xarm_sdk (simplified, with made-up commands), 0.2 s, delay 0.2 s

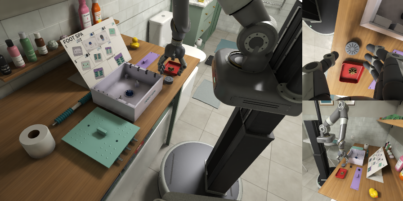R 342 -270 88, 5 1 -100, 100 -7 5, 78, tips 0 -54 176, 30 47 178, 0 47 178, -30 47 178. Base. Camera 317 683 731, 10 -71 -69, -98 -19 6
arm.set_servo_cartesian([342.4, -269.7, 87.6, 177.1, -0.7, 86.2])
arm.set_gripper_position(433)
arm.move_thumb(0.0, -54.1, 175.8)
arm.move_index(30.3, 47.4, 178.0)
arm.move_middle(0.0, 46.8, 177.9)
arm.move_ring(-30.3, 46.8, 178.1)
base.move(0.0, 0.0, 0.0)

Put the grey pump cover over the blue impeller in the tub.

arm.set_servo_cartesian([342.0, -268.9, 64.6, 176.9, -0.3, 86.4])
arm.set_gripper_position(404)
arm.move_thumb(0.0, -49.2, 175.9)
arm.move_index(30.3, 46.1, 178.0)
arm.move_middle(0.0, 44.8, 177.9)
arm.move_ring(-30.3, 44.1, 178.1)
base.move(-0.2, 0.0, 0.0)
